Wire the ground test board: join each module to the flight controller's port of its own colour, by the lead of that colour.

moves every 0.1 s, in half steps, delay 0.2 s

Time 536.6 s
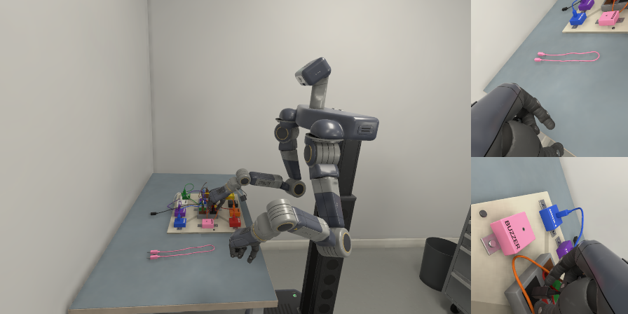C516 R480659549479590538410497458011t515528625i515566626m506543573r490540564l478539558e585630564 L514633420506599512588500452010t514470624i515436625m506456574r490460566l479461560e588623431

R518452492495500497500e486504507
R511452498484502490500e462508524
R501450504471500483500e432512548
R496442509462500479500e407508578
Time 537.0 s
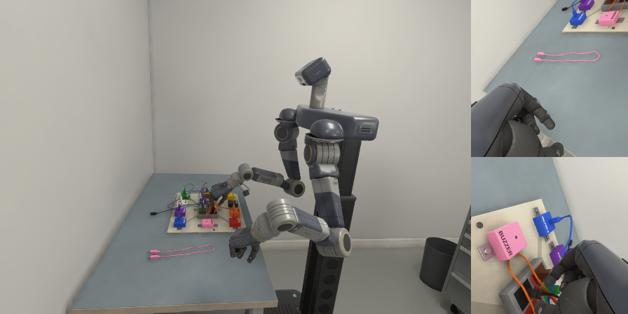C516 R482650547479591537409497458011t515528624i515565626m507543574r490540566l479539559e584630565 L514633420506599512588500452010t514470624i515436625m506456574r490460566l479461560e588623431

R497440512460498477500e403500587
R500444510462498479500e418490572
R501460506472500486500e447490546
R502482502e475494519
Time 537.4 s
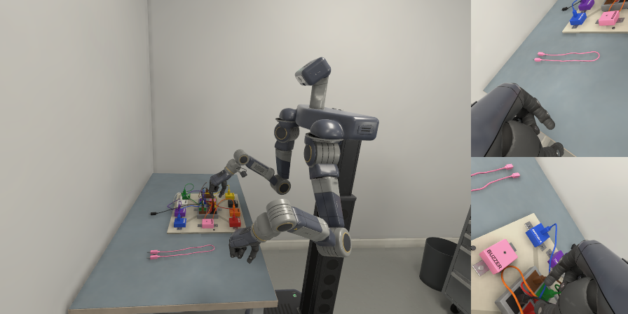C516 R482638547493599512409499458011t515528624i515565626m507544574r490540566l479539559e566632579 L514633420506599512588500452010t514470624i515436625m506456574r490460566l479461560e588623432

Re493498505
hold
hold
B503497500
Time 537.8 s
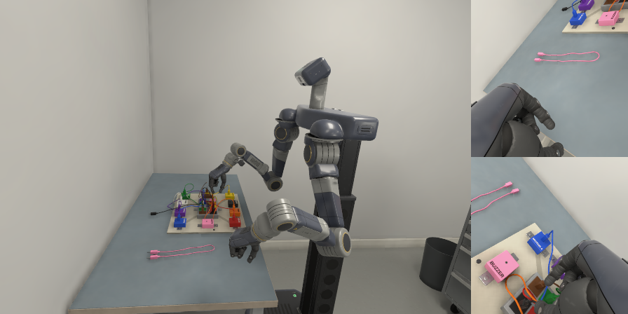C516 R483633547500600500409500458011t515528624i515565626m507544574r490540566l479539559e560630585 L514633421506599512588500452010t514470624i515436625m506456574r490460566l479461560e588623431

B510489500
B520478500
R494502509498500498500 B529468500
B535462500
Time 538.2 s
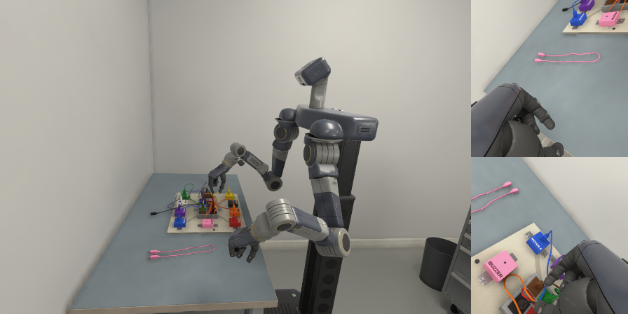C516 R481633548499600501409500458011t515528624i515565626m507544574r490540566l479539559e558630587 L513633421506599512588501452010t514470624i515436625m506456574r490460566l479461560e586623433

R494504507 B537460499
B536462499
B530467500
B522476500
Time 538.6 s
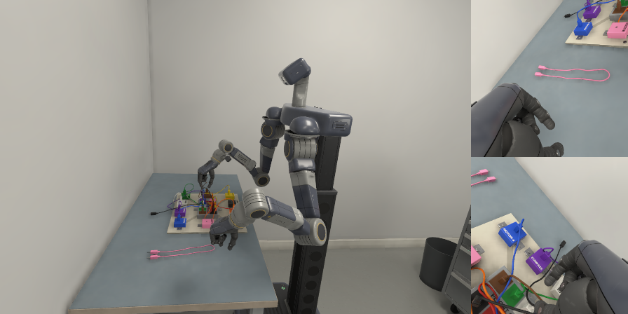C516 R464634564501600500409500458011t515528624i515565626m507544574r490540566l479539559e541630602 L495633437507599512588500452010t514470624i515436625m506456574r490460566l479461560e569623448

B511488500
hold
hold
hold
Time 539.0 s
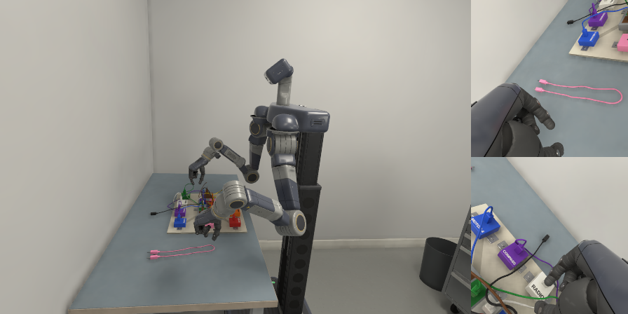C516 R452634574501600500409500458011t515528624i515565626m507544574r490540566l479539559e530630611 L483633448507599512588500452010t514470624i515436625m506456574r490460566l479461560e558623458

hold
hold
hold
hold
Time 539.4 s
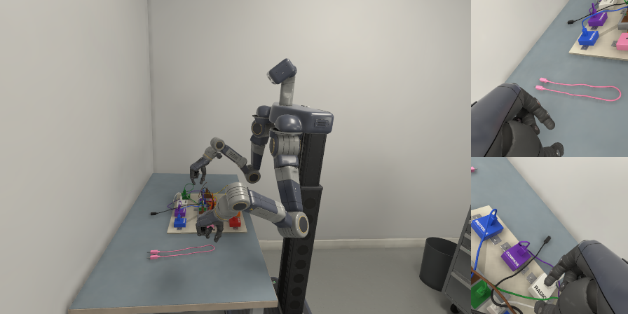C516 R454633572500600500409500458011t515528624i515565626m507544574r490540566l479539559e530630611 L485633446506599512588501452010t514470624i515436625m506456574r490460566l479461560e559623457

hold
hold
hold
R490496498496512499500
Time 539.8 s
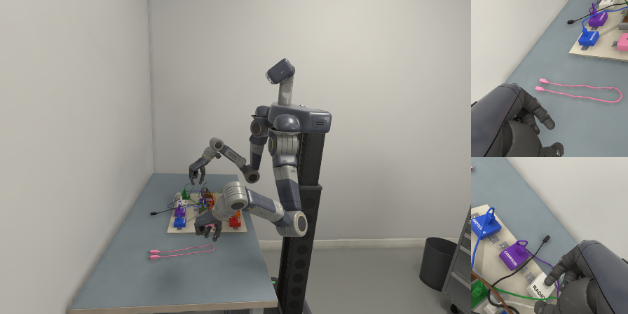C516 R453633573500600500409500458011t515528624i515565626m507544574r490540566l479539559e530630611 L484633446507599512588500452010t514470624i515436625m506456574r490460566l479461560e558623457

R479492493491526496500
R468496489484540497500
R460504485480552498500
R459510483478556497500
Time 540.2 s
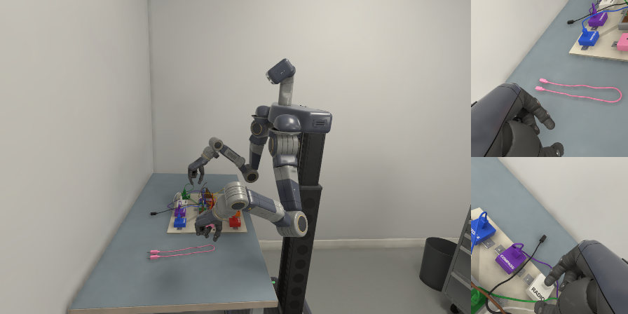C516 R452633572501600498407500464011t515528624i515565626m507544574r490540566l479539559e527630612 L485633446506599512588500452010t514470624i515436625m506456574r490460566l479461560e558623457

R459512483478558499500
R459516483479558503500
R459518483478558505500
R461520481480558508500
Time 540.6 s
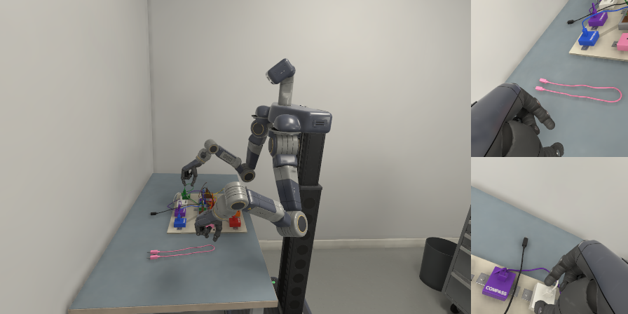C516 R442634567499598480400501508011t515528624i515565626m507544574r490540566l479539559e522629611 L485633446506599512588500452010t514470624i515436625m506456574r490460566l479461560e558623457

R461522481479560512500
R462526479481560512500e476494489
R462530479482558515500e466492486
R460534479484558517500e464490480
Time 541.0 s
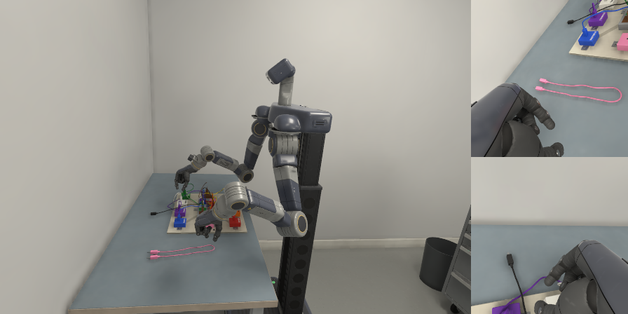C516 R432639562482593469414500551011t515528624i515565626m507544574r490540566l479539559e519629607 L485633446506599512588500452010t514470624i515436625m506456574r490460566l479461560e558623457

R462538477486558517500
R462546477487558520500
R464558478489556520500
R473562482493542515500
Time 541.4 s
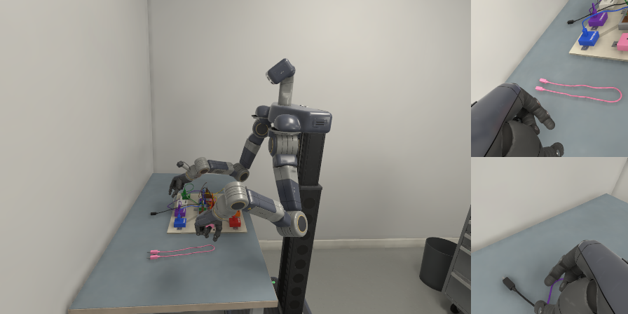C516 R423645558461587471440499580011t515528624i515565626m507544574r490540566l479539559e511626603 L485633446506599512588500452010t514470624i515436625m506456574r490460566l479461560e558623457

R484558490496528509500
R494536499497514505500
hold
R503500505
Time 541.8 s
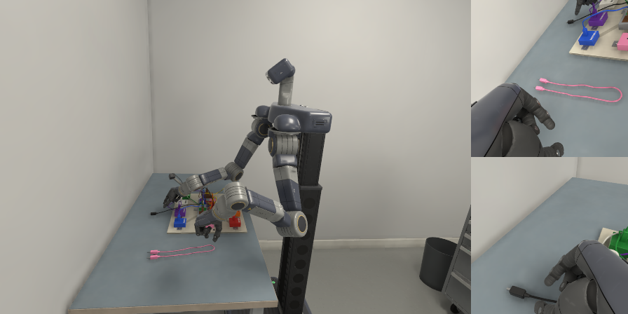C516 R414660553441579485474499596011t515528624i515565626m507544574r490540566l479539559e503623593 L484633446506599512588500452010t514470624i515436625m506456574r490460566l479461560e558623457

hold
R500500502
R486504499
R472508498
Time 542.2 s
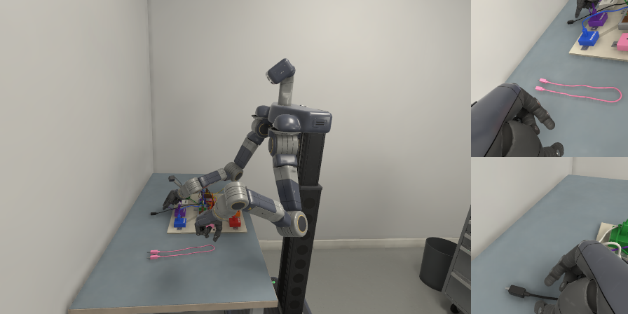C516 R414661553440579485475500597011t515528624i515565626m507544574r490540566l479539559e503622593 L485633446506599512588500452010t514470624i515436625m506456574r490460566l479461560e558623457

R464514498
R460520497
R465526500
R475530501
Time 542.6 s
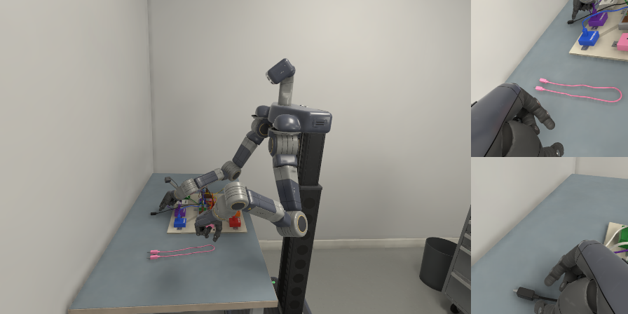C516 R408663553440579485475500597011t515528624i515565626m507544574r490540566l479539559e499620591 L485633446506599512588500452010t514470624i515436625m506456574r490460566l479461560e558623457

R485528501
R496522501
R500510502
R503504503
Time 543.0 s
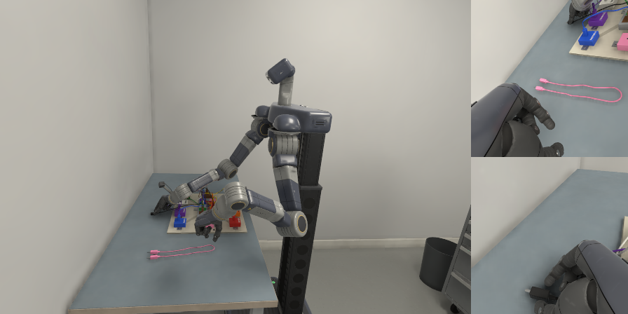C516 R402669552440579485475500597011t515528624i515565626m507544574r490540566l479539559e495616586 L485633446506599512588500452010t514470624i515436625m506456574r490460566l479461560e558623457

hold
hold
hold
Rt500505500i501494500
hold
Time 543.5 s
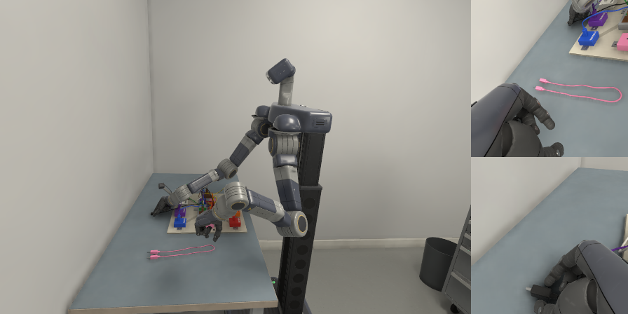C516 R402671552440578485475500597011t516529624i515565626m507544574r490540566l479539559e494616586 L485633446506599512588500452010t514470624i515436625m506456574r490460566l479461560e558623457

Ri501493500
Rt499505500i501493500
Rt499505500i501493500
Rt499503500i500497499
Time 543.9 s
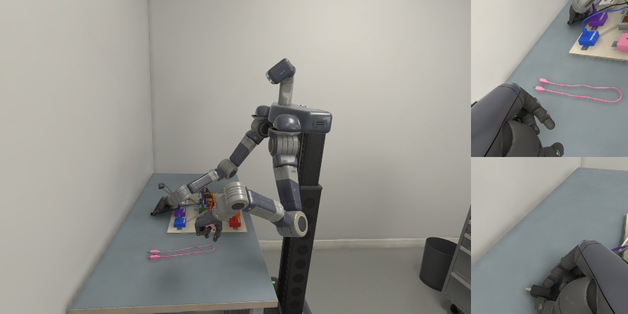C516 R402671552440578485475500597004t516532625i516560626m507544574r490540566l479539559e494616586 L485633446506599512588500452010t514470624i515436625m506456574r490460566l479461560e558623457

Rt499508498i501490497r500500499
Rt500514496i502484495m500500497r500500497l500500498
Rt500518494i503480493
Rm500500497r500500497l501500497
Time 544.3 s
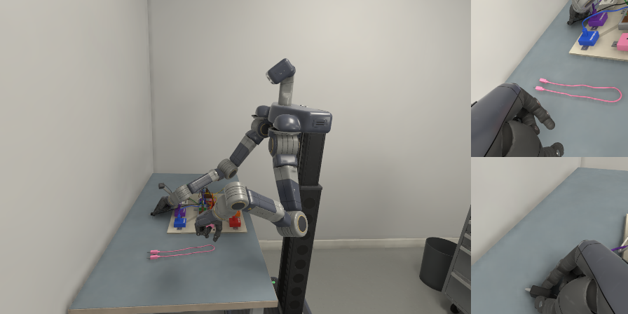C516 R402671552440578485475500597002t516534625i516558626m506544574r490540566l479539559e494616586 L485633446506599512588500452010t514470624i515436625m506456574r490460566l479461560e558623457

R502492502m500500497r500500497
R502470502m500500497r500500497l501501498
R502438500500498498500t501515495i503484494m500500497r500500497l500500498e496500520
R504412501500494498500t500511497i502488496m500500497r500500497l500500498e494500525
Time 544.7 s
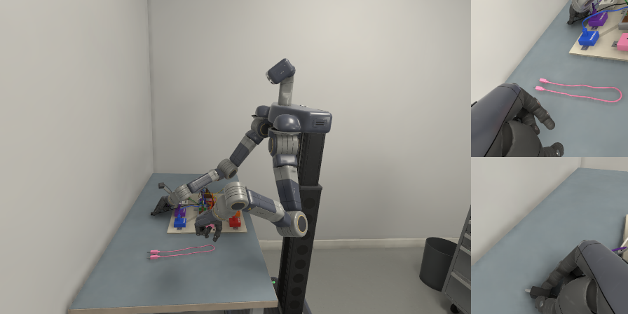C516 R402669552440579485475500597001t516534625i516556626m507544570r490540562l479539556e494616586 L485633446506599512588500452010t514470624i515436625m506456574r490460566l479461560e558623457

R504394499500488498500t500510497i502489496m500500497l500500498e495498523
R505386497501482496500t500512497i502487496m500500497r500501498l500501498e491494523
R505382495504474493500t500514496i502486495m500500497r500501498l500501498
R506382493504466491500t501515495i503484494m500501498
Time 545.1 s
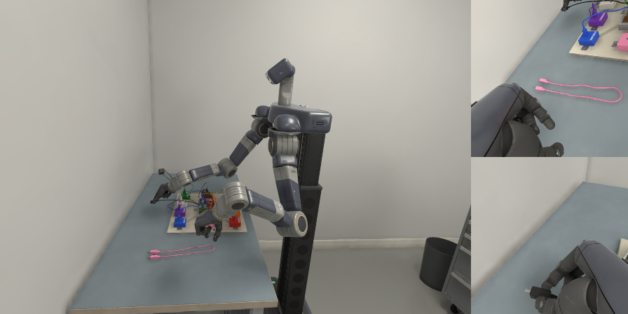C516 R402649551443580481469500595001t516534625i516557626m507544566r490540559l479540554e494617591 L485633446506599512588500452010t514470624i515436625m506456574r490460566l479461560e558623457

R507386489507456489500t501517495i503483494m500501498r500501499l500501498
R507392487509448488500t501518494i503482493r499501499e468472524
R509406486511442488500t502518494e464466525
R510420484513440488500r499501499
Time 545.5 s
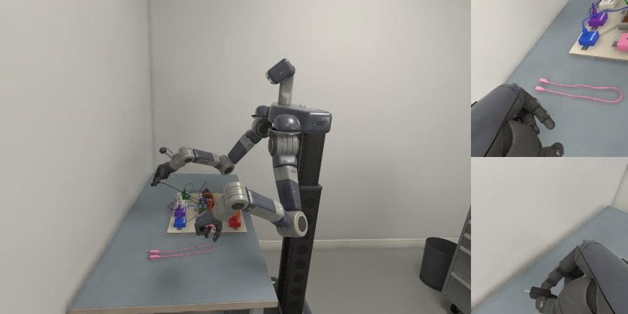C516 R404627549454584471447500585002t515534625i516556626m507545563r490541557l478541552e490614595 L485633446506599512588500452010t514470624i515436625m506456574r490460566l479461560e558623457

R510434482515440489500r500502499
R511446480514440491500t501513496i502486495
R511458480514440493500t501510497i502490497r500501500
R511466480515440495500m500500501r500500501l500500501
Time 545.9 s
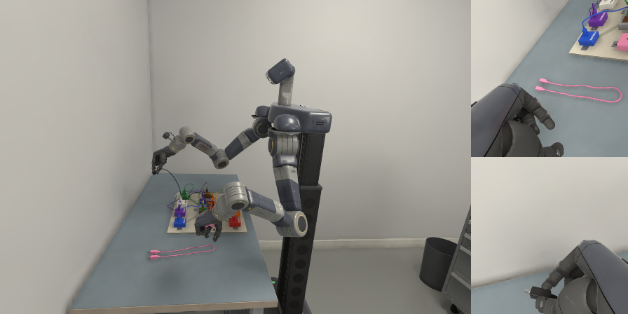C516 R407607544480591464412500548001t515534625i516556626m507545563r490543556l478542551e483606600 L485633446506599512588500452010t514470624i515436625m506456574r490460566l479461560e558623457

R511472480517440498500m500500502r500499501
R511480480517442498500r500499501e477466509
R513486478516442500500e481468510
R513492478518440504500
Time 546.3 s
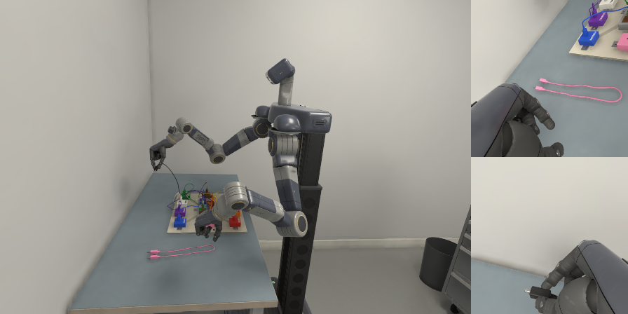C516 R409601540497595470400500510002t515534625i516557627m507545564r490543557l478542551e477599602 L485633446506599512588500452010t514470624i515436625m506456574r490460566l479461560e558623457

R513500478517440506500
R515506477515440507500
R517512477515440507500
R517518479514442509500
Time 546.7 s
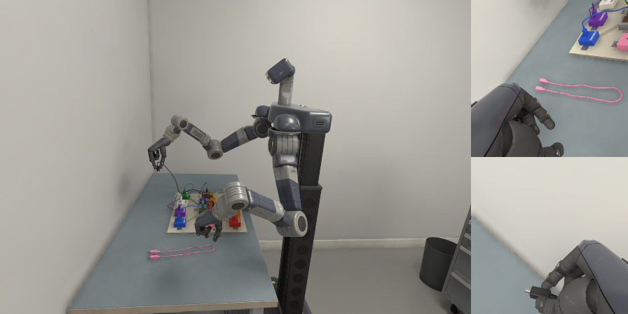C516 R412600534506599486409500459002t515534625i516557627m507545565r490542557l478542552e474593603 L485633446506599512588500452010t514470624i515436625m506456574r490460566l479461560e558623457

R517526479512442513500
R517536479510440512500
R519546480509440514500
R519556480509440516500t501511497i501488496l501500501
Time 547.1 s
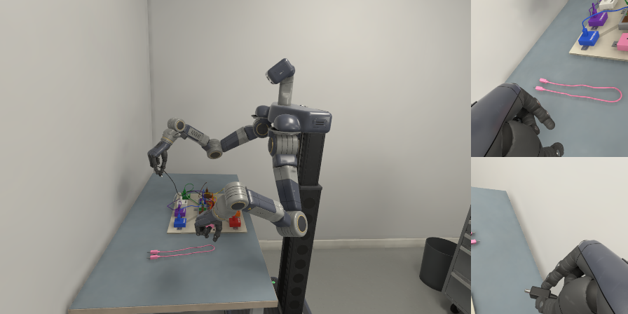C516 R415605529502600498436500423002t515534625i516557627m507545565r490542557l478542552e473592602 L485633446506599512588500452010t514470624i515436625m506456574r490460566l479461560e558623457

R518572482507442516500t501513496i502486495m500500499l501500500
R518590484504442517500t501511497i502488496e516528502
R516604485503448515500t501513496i502486495r500501499
R512612490499458512500t501514496i502485495m500500499l500500499
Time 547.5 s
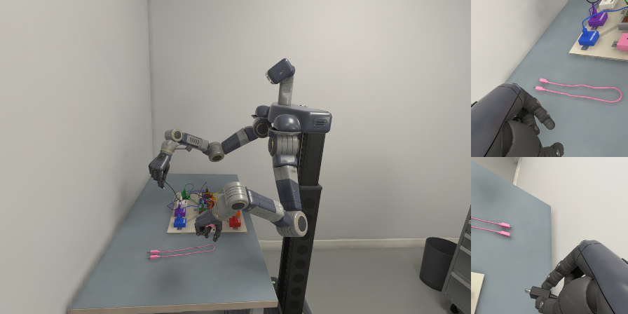C516 R419620524490599503476500403002t515534625i516556626m507545564r490542557l478541552e476596601 L485633446506599512588500452010t514470624i515436625m506456574r490460566l479461560e558623457

R512614492498468510500t502516495i503484494
R509612496498478508500t502517494i503482493
R507598497501486506500t501513496i502487495m500500499r500500499
R504576501t501514496i502486495
